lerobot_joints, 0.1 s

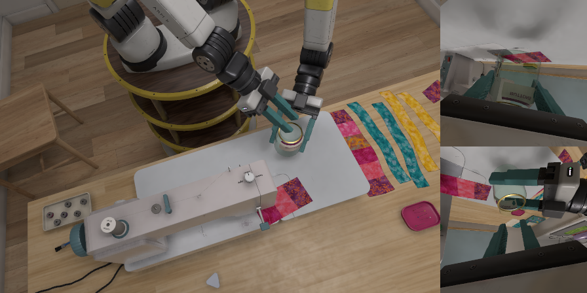R joints -29 24 6 123 -11 -8 -4, 563 198 284, 51 52 -68, -72 70 0, 28. L joints 20 36 -14 133 -74 -63 8, 576 198 181, 70 -57 -42, 63 78 0, 75. Camera 876 -4 934, -43 2 -90, 29 95 -11
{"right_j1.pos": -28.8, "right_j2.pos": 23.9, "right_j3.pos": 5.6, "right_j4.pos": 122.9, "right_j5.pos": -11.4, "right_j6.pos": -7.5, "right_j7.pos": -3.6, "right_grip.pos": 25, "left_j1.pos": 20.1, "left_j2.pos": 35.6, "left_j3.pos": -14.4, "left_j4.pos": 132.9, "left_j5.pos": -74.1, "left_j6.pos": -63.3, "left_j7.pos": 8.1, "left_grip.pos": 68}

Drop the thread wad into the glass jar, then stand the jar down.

{"right_j1.pos": -24.7, "right_j2.pos": 19.2, "right_j3.pos": 9.0, "right_j4.pos": 125.7, "right_j5.pos": -12.8, "right_j6.pos": -5.2, "right_j7.pos": -2.9, "right_grip.pos": 35, "left_j1.pos": 20.0, "left_j2.pos": 40.4, "left_j3.pos": -15.1, "left_j4.pos": 131.9, "left_j5.pos": -71.9, "left_j6.pos": -65.5, "left_j7.pos": 4.6, "left_grip.pos": 59}
